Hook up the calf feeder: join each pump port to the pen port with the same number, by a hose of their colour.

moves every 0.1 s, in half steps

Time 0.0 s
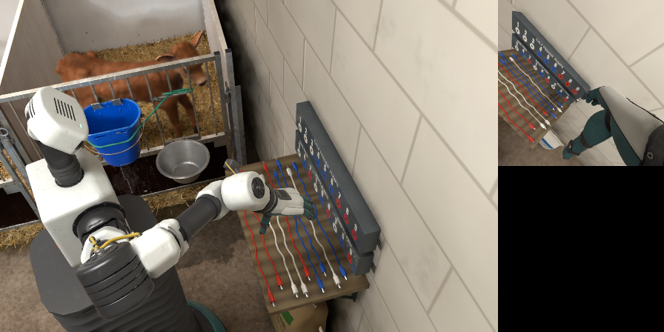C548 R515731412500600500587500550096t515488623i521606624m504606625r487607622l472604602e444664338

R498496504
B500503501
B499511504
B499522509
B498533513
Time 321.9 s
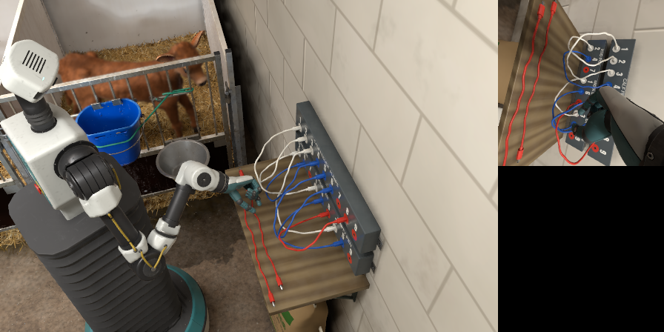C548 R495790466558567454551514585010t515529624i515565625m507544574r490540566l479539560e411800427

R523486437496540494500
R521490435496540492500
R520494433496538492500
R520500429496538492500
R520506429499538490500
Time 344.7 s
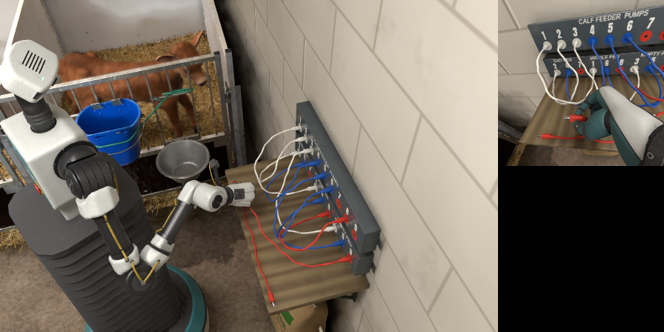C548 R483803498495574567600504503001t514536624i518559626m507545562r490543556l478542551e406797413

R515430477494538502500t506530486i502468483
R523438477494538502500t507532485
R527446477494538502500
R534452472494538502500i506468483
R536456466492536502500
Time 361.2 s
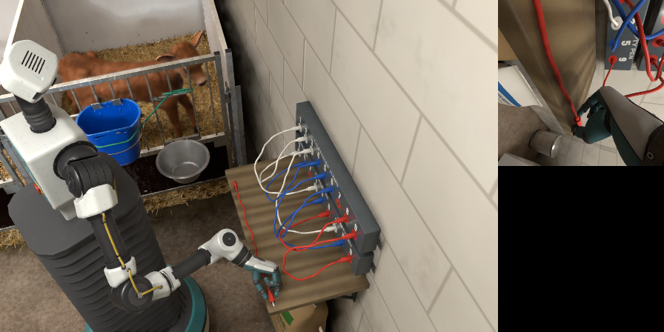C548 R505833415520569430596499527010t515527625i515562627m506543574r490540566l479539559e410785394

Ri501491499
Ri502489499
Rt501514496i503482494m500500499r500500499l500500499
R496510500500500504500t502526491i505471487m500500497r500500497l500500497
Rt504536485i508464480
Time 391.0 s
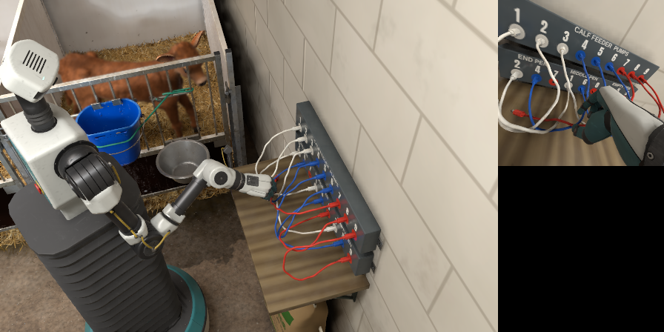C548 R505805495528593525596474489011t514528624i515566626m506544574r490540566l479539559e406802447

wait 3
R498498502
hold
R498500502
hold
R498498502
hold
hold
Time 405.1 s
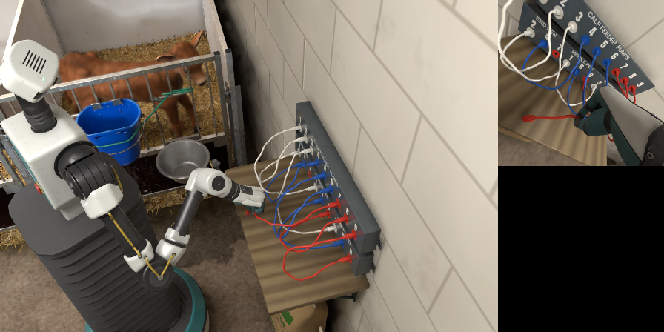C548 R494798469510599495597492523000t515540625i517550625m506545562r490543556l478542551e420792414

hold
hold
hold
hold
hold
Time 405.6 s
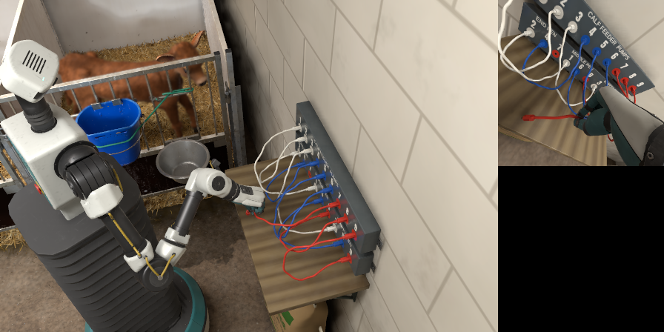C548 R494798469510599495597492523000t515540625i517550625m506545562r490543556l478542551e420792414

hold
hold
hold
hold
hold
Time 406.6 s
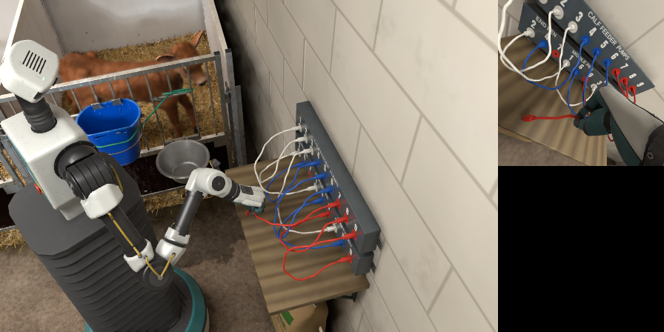C548 R495799470510599496597491523000t515540625i517550625m506545562r490543556l478542551e419794416

R504538534510500503500
R508548500510502505500
R507554472512502505500
R506552460512500505500
R502552458512500505500
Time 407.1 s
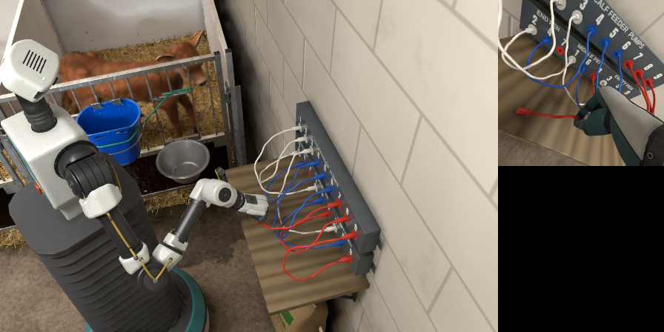C548 R496811471506600505597493522000t515540625i517550625m506545562r490543556l478542551e416791408

R502550460512500505500
R502552464512502503500
R500554466512502503500
R499556472512502505500
R499556478512500505500t501514495i502488495
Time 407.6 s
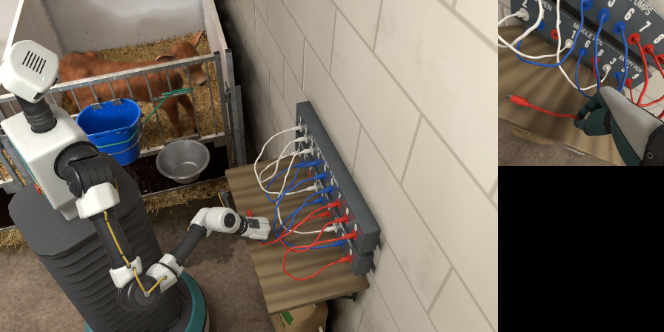C548 R497825462503599515598494520000t515540625i517550625m506545562r490543556l478542551e416780391

R499536488t501508497i501494498m500499503r500499502l500499501
R498514496t500497499i499506500m500498507r500499503l500499503
Rt500489500i498514500m500499506r500498508l501497506
Rt500489500i498515500m500499508r500499505l501498507
Rm500500506l501499506
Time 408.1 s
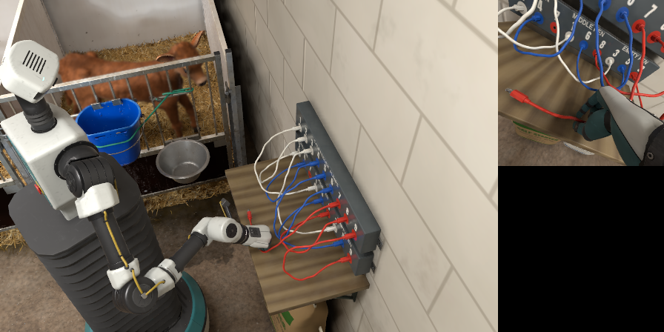C548 R497830460502598518598495520005t515532625i516560626m506543570r490541563l479539557e414779389

Rm500500503r500500502
Ri500501500m500501501r500500502l500500503
R500494504r500500502
R500476506
R497456514502500500500r500499501
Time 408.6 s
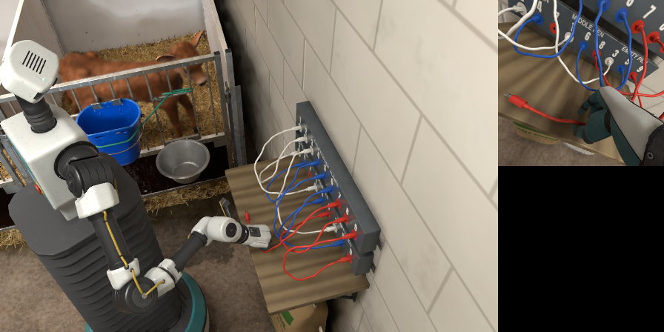C548 R497829460502598518598495520011t515528625i515565625m507544574r490541565l479539562e415778389

R488452535508500504500t500501500l500500499
R479458557516500507500l500500498
R477474565523500511500
R477490557529498512500
R479500549533498512500
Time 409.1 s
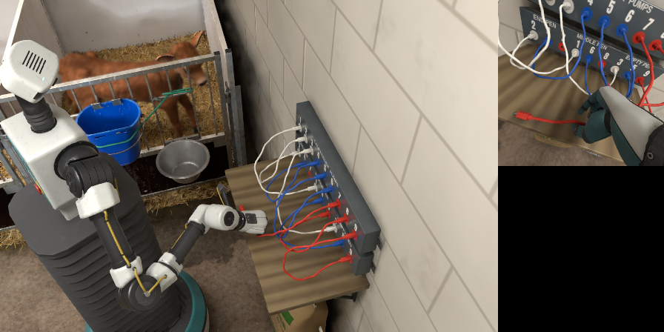C548 R492821472496594533598498520010t515529625i515565625m507544574r490540566l478539560e416780391

R480502541535500512500
R480504535536500510500
R480508531536500508500
R481512527536500508500l501501500
R481512523534500508500
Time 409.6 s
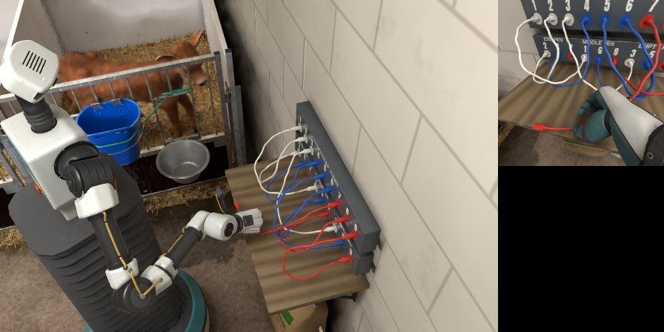C548 R487822482488579559598500520010t515529625i515565625m507544574r490540566l479539560e412781390

R487506513522500503500
R496502506
hold
hold
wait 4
R500498504
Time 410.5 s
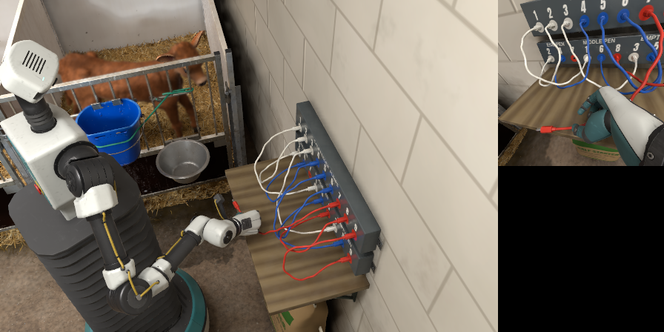C548 R486823483487573567598500520010t515529625i515565625m507544574r490540566l479540560e410782390

hold
hold
hold
R487498515500490500500t500498500i499501500
R474500529500480502500
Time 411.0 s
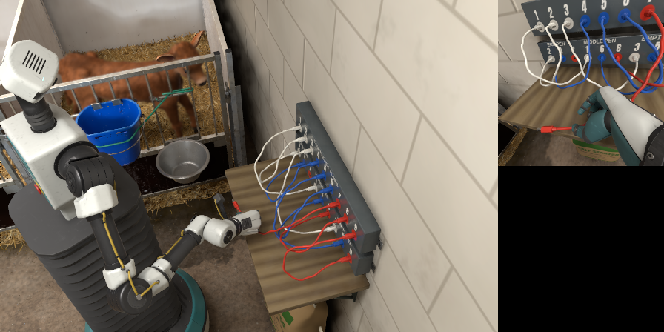C548 R485823484485573566598500522011t515529625i515565625m507544574r490540566l479540560e410782391

R466502538500472502500i500501500
R466502540500472500500i500501500
R466502538500472500500
R468502536500474500500
R479500523500482500500
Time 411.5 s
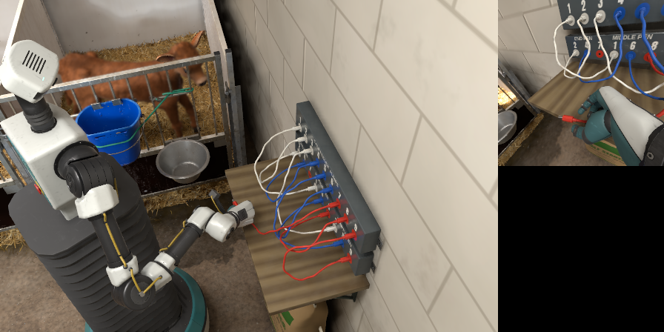C548 R476824493470573561590500544013t514527625i515566625m507544574r490540566l479540560e410787397

hold
hold
hold
R500498502
R500500506t501501500
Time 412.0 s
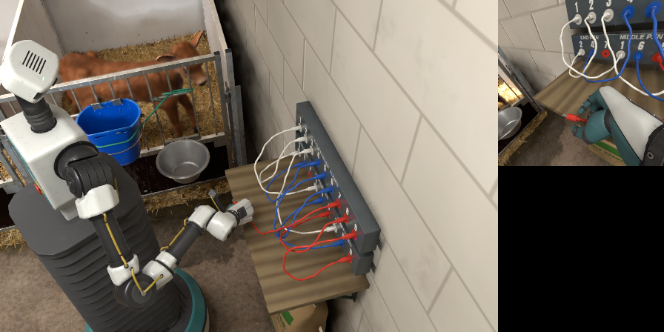C548 R475824494468573560588500547013t515527625i515566625m507544574r490540566l479540560e411787397

R505508524
R508518542
R508526544
R502532530
R499532514
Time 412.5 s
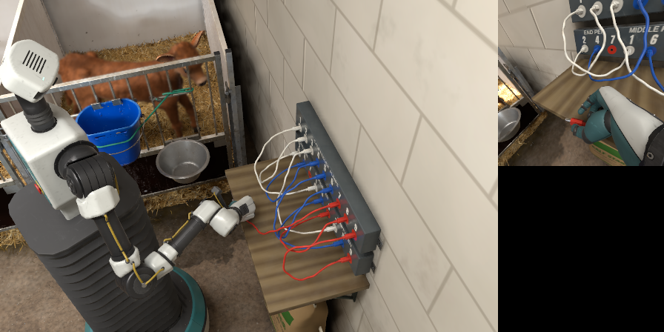C548 R476831502468573560588500547012t515528625i515566625m507544574r490540566l479540560e408795409

R498526504
R500514500
hold
hold
Rt500505500i500496500
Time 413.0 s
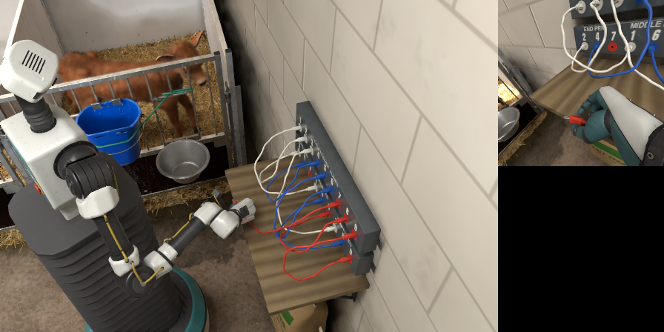C548 R477833502468573561588499547011t515528625i516565625m507544574r490540566l479540560e407796411

hold
Rt500505500i500496500
Rt500505500i500494500
Rt499505500i500494500
Rt499505500i500493500
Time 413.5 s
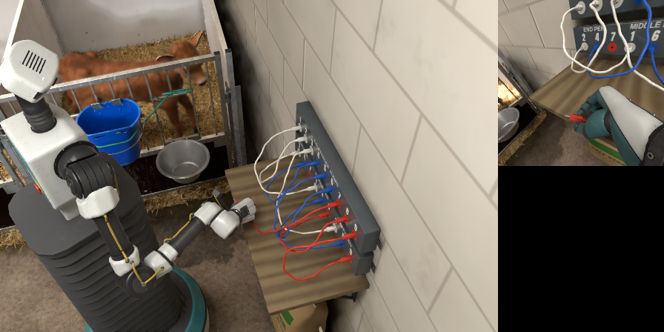C548 R477833502468573561588499547003t515535625i516562627m507544574r490540566l479540560e407796411

Rt500507497i501491497
Rt502519492i503479491m500500497r500501498l500500498
Rt504530485i506469484r500500497
Rt505533484i507468483m500500497r500500497l500500497
Rt504532484m500500497r500500497
Ri507468483m500500497r500500497l501500498
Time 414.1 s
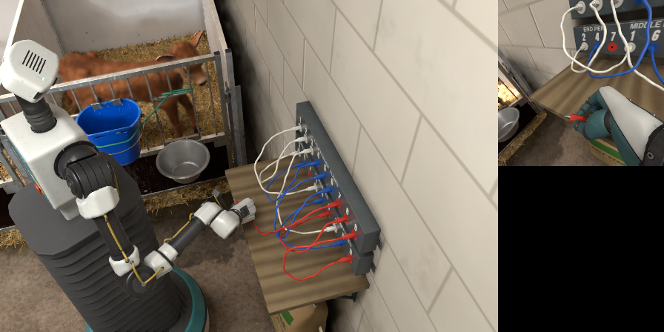C548 R477833502468573561588499547000t515537624i516560625m507544570r490540563l479540557e407796411

Rt504532484m500500497r500500497l501501498
hold
Ri507467483m500500497r500500497l500500498
hold
R498488498498504502500m500500497r500501498l500500498
R502460494496512504500
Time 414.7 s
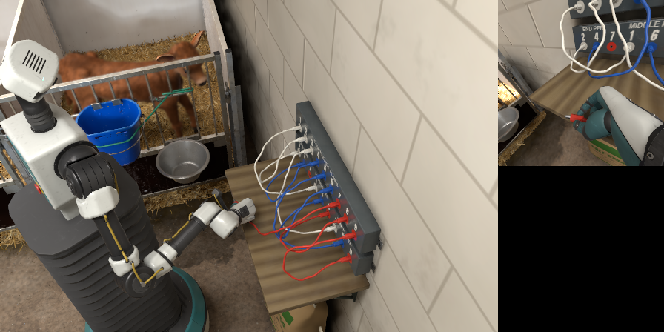C548 R477833501468573561589500546000t515537624i516560626m507544565r491540558l479540553e407796411

R508442492496520508500t504530486i506470485m500500497r499501499l500501498
R510444493493528510500t502522492i504477491r499501498
R512456493491532514500t502517494i503482493m500501498
R514464497489534513500t502519493i502480492r500501499l500501499
R518468497489536513500t504522491i501477490r500502499
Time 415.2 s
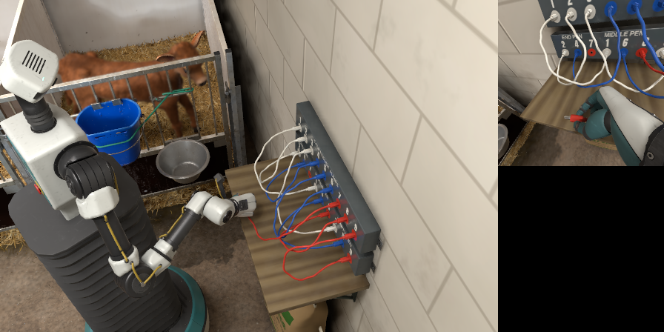C548 R480820499477575563597512521001t514536624i517560626m507545562r490542556l478542551e406796411

R518468497489536513500t504519493i503480492
R520468495491536516500t504522491i501477490
R520466495493534516500t505519493i497481492
R520468495495534516500t505518494i502482493
R520468495495534516500t505517494i503484494
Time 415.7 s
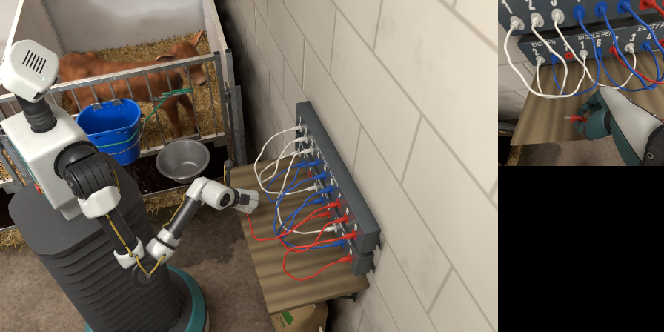C548 R486813497487576564596525490002t513535624i516559626m507545562r490543555l478542551e408799421

R520468497495534516500t504517494
R520472497493534516500t503517494
R520478499495534516500m500500501
R520484499497536514500
R518488499497536510500t502517494
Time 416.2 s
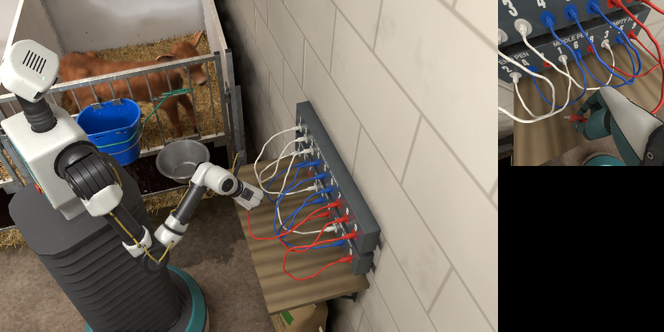C548 R492808496496577564584537461002t514536624i516559626m507545563r490543555l478542551e413800433

R516490499500536506500
R514492501500538506500
R514494503500538506500
R516494505500538504500
R516496505498538500500
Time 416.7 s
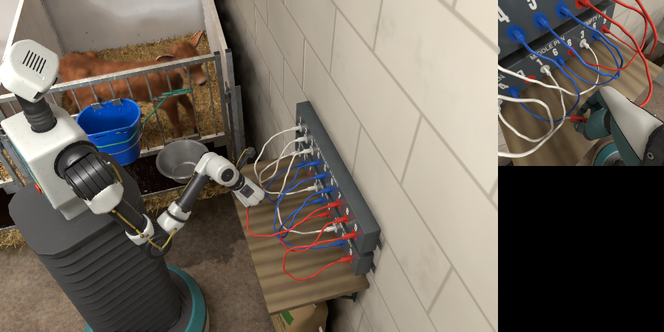C548 R497807496514577562566540436002t513536624i516560626m507545563r490543555l478542551e413801446

R514498507496538496500
R513498511494536492500
R513500511495536490500
R513502511493536488500
R510502509494528492500
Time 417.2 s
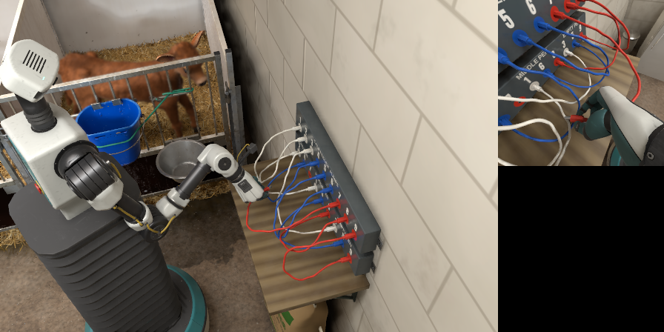C548 R502807498537578551545533417002t513536624i516560626m507545563r490543555l478542551e409800461

R504500506496516496500
Rt502517495
hold
R498496500
hold
